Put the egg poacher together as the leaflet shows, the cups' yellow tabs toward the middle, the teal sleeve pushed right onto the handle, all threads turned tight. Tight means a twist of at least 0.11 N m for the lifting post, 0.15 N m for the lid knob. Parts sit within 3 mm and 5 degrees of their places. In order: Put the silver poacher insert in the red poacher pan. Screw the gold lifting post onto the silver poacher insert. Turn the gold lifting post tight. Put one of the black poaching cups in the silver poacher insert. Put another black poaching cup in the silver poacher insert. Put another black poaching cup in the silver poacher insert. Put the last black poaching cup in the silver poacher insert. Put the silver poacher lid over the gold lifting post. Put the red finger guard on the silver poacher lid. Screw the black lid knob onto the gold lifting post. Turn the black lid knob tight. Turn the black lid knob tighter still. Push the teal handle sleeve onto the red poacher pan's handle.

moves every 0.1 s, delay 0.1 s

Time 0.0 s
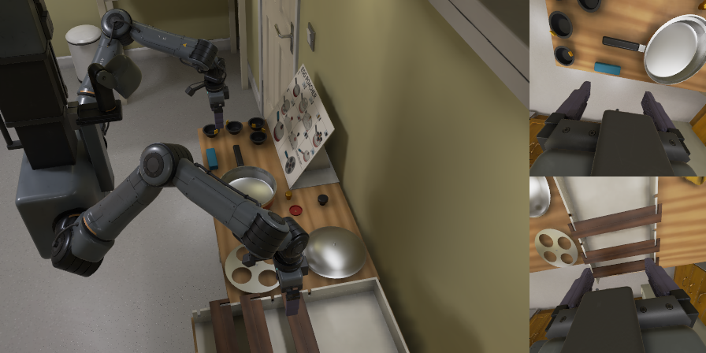C545 R511780429500600500520500402094e443706465 L455800627500600500520500402094e382714636

hold
R500499500 L500499500
R500496500e500496500 L500496500e500496500
R500492500e500491500 L500492500e500491500
R500487500e500487500 L500488500e500487500
R500484500e500484500 L500484500e500484500
R500481500e500481500 L500480500e500481500
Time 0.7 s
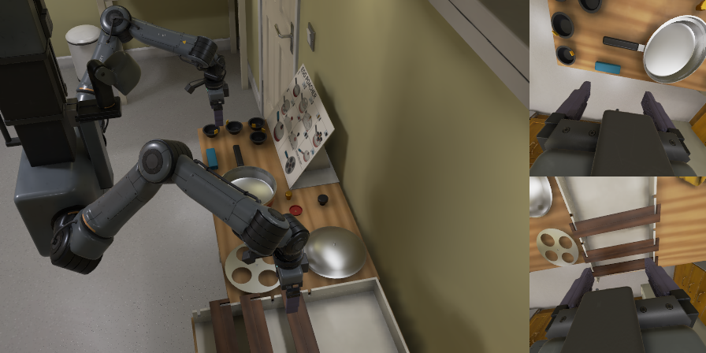C545 R511777429500600500520500402094e443702465 L455796627500600500520500402094e382711635

R500477500e500479499 L501477500e500479500
R500474500e499477498 L500474500e500477499
R500475500e499477498 L500476500e500477499
R500479500e500479500 L500479500e500479500
R500480500e500480500 L500479500e500479500
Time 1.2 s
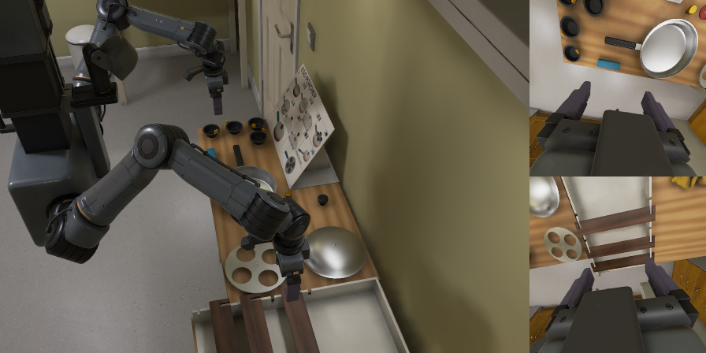C545 R511764429500600500520500402094e443690465 L455784626500600500520500402094e382699635

R500481500e500480500 L500480500e500480500
R500480500e500480500 L500480500e500480500
R500481500e501481500 L500481500e500480500
R500480500e500480500 L500480500e500480500
R500480500e500480500 L500481500e500480500
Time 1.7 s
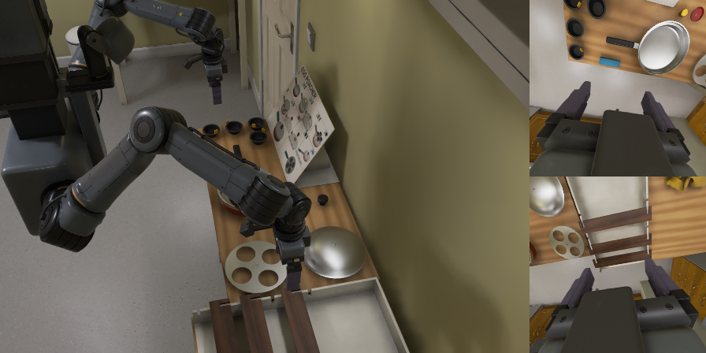C545 R511753429500600500520500402094e443679465 L455772626500600500520500402094e382688635

R500480500e500480500 L500481500e500480501
R500480500e500480500 L500480500e500480500
R500480500e500480500 L500480500e500480500
R500481500e500480500 L500480500e500480500
R500480500e500480500 L500479500e500480500
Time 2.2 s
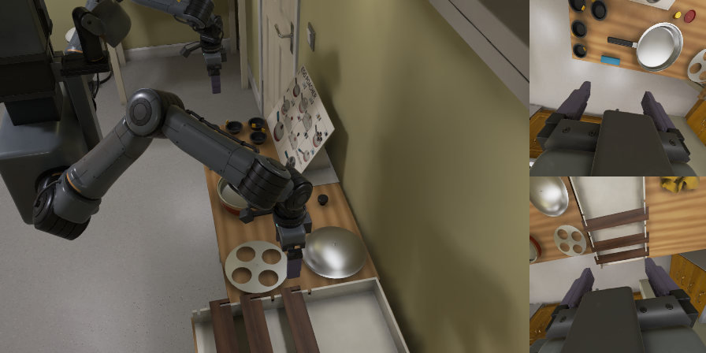C545 R511741429500600500520500402094e443668465 L455761626500600500520500402094e382677635

R500480500e500480500 L500480500e500480500
R500481500e501481500 L500481500e500480500
R500480500e500481500 L500481500e500480500
R500480500e500480500 L500481500e500481500
R500480500e500480500 L500480500e500481500
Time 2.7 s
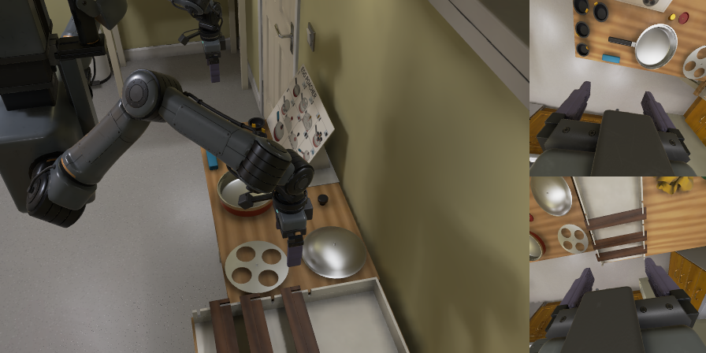C545 R511731429500600500520500402094e443657465 L455750626500600500520500402094e382666635

R500481500e500480500 L500480500e500480500
R501480500e500480500 L500480500e500480500
R500480500e500480500 L500480500e500480500
R500481500e500481501 L500481500e500481500
R500480500e500480500 L500480500e500480500
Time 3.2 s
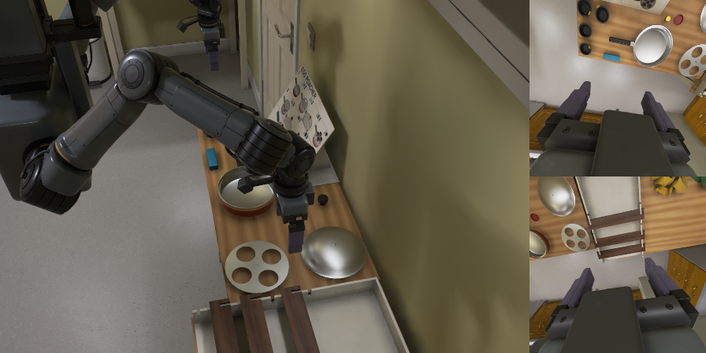C545 R511720429500600500520500402094e443646465 L455739626500600500520500402094e382655635

R500480500e500480500 L500480500e500480500
R500480500e500480500 L500481500e500480500
R500482500e501481501 L500482500e500481501
R500484500e501481502 L500484500e500481501
R500487500e501484502 L500487500e501484501
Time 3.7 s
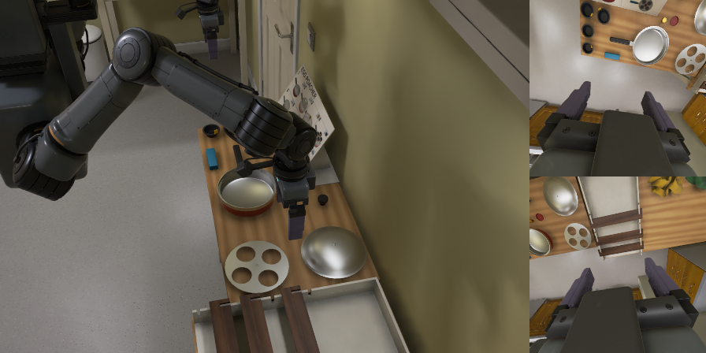C545 R511709429500600500520500402094e443635465 L455729626500600500520500402094e382644635

R500492500e501490501 L500492500e500490501
R500496500e500495501 L500496500e500496501
hold
hold
hold
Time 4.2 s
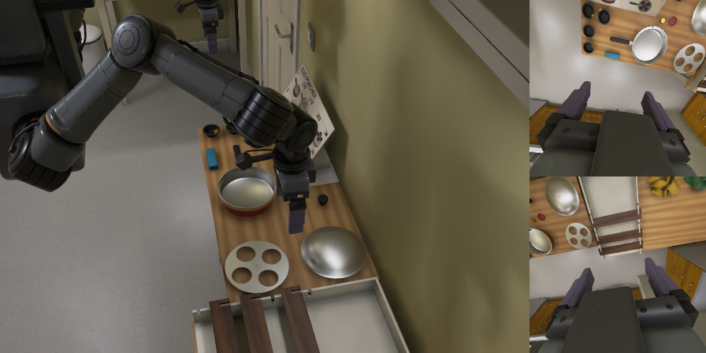C545 R511705429500600500520500402094e444630465 L455725626500600500520500402094e382639636

hold
L500501502500501499500
L501503503499503498500
L502506504499504497500
L503509506499505496500
L504512508499507494500
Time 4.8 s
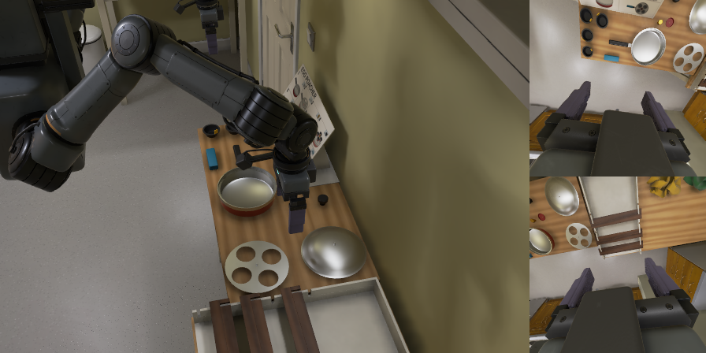C545 R511705429500600500520500402094e444630465 L455727628503600499516498401094e381641637

L505515509498509493500
L506517509498510491500
L507519509499511489500
L507520509499511488500
L508522508499512487500
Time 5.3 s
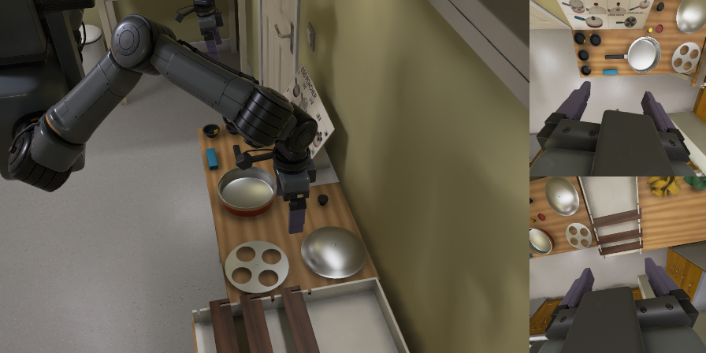C545 R511705429500600500520500402094e444630465 L459736633519598494497494400094e374649644

L510523506500512485500e479526514
L510524504501511484500e478528513
L511523503501511482500e475534513
L511523501502510481500e474539512
L511522498503508480500e473543510
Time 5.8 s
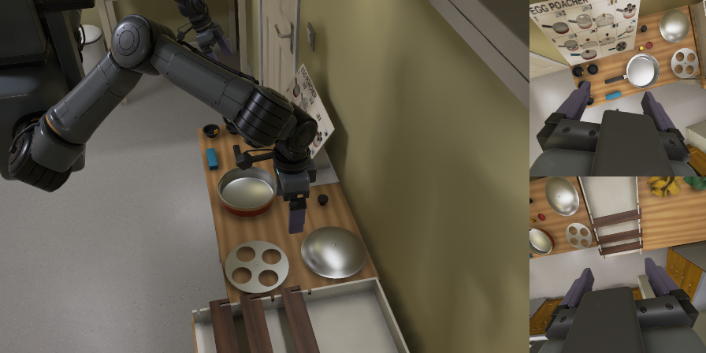C545 R511705429500600500520500402094e443630465 L464749636545588487474499404094e363664652

L512520496504506480500
L510520496504503481500
L504523500500495485500
L494532507491483492500e475553496
L486542511482475499500e476554492
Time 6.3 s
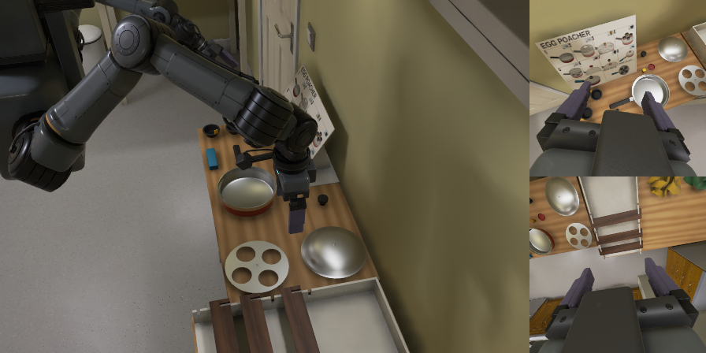C545 R511705429500600500520500402094e444630465 L468762635571570489475511404094e349688655

L481548511479472502500e477553488
L484545510486476500500e479551484
L490538511501484497500e481550480
L495531511513489497500e484551476
L495527511516489499500e487549473
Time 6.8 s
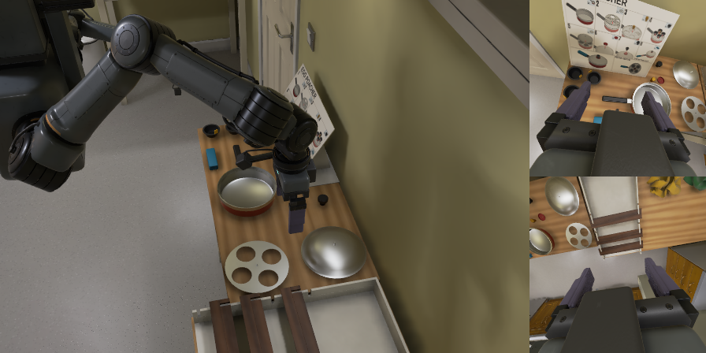C545 R511705429500600500520500402094e443630465 L461785641574567507516493401094e337717648

L493522511513485500500e490547470
L492517512508481500500e493545468
L488517509503478502500e496543465
L484519504500477504500e499539464
L480522496497478507500e502536463
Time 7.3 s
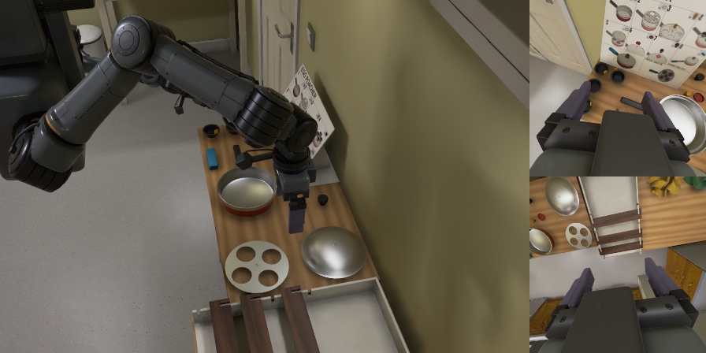C545 R511705429500600500520500402094e443631465 L456796646564566540547508412094e332742631

L477524488494480509500e504533462
L477525479492482510500e506530462
L477525472490484511500e508526463
L478524466487485511500e509522465
L479522461485484509500e510519467
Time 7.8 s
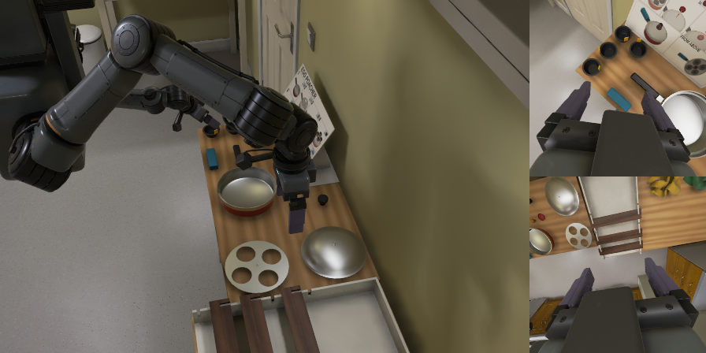C545 R511705429500600500520500402094e443631465 L443810636534582547573508432094e334760610

L480519457482479506500
L480517455480473503500
L483513456481470502500
L486510458482471502500
L489507460484474502500e509507480
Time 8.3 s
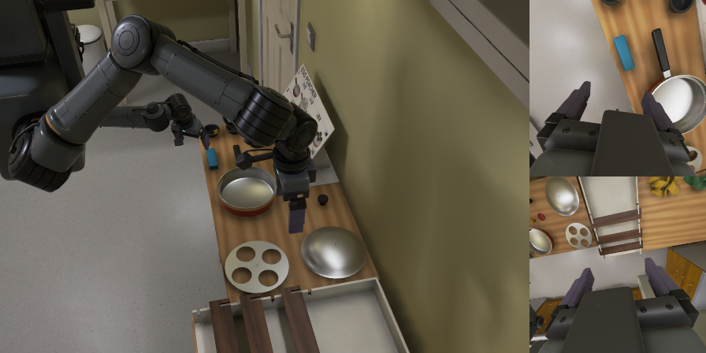C545 R511705429500600500520500402094e443631465 L433819612510596524596497471094e338768592

L491505463486478502500e508505485
L493503468488483503500
L495501473490486503500
L497500480493490502500
L498500488495494501500
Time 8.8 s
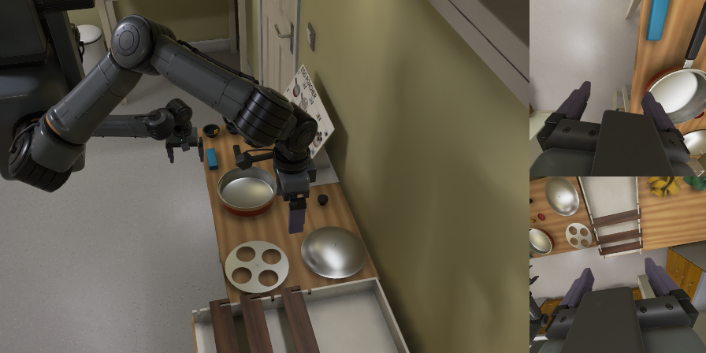C545 R511705429500600500520500402094e443631465 L428821594501600503600499507094e342771583

L499500494
L500500498500499500500
hold
L500500501500500500500
hold
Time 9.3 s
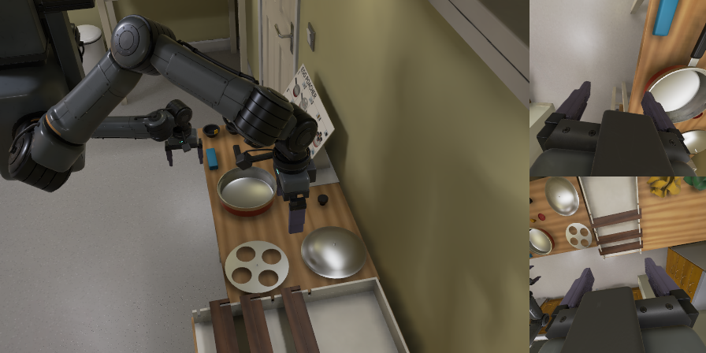C545 R511705429500600500520500402094e443631465 L428821592500600500599500511094e342772581

hold
R500502499
R499504499499502501500
R499507498499503502500
R499511496499504502500
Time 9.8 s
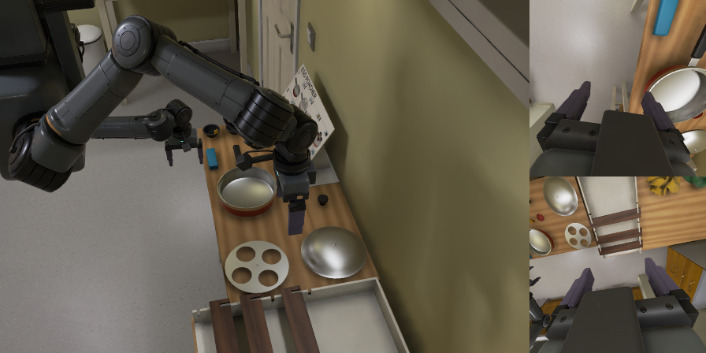C545 R511706429499600499519499402094e444631465 L428821592500600500599500511094e342772581

R498514494498506502500e508510504
R498516494497507503500e510513506
R497519493497507503500e511514505
R496522491497508504500e511516505
R495525490496510504500e513519506
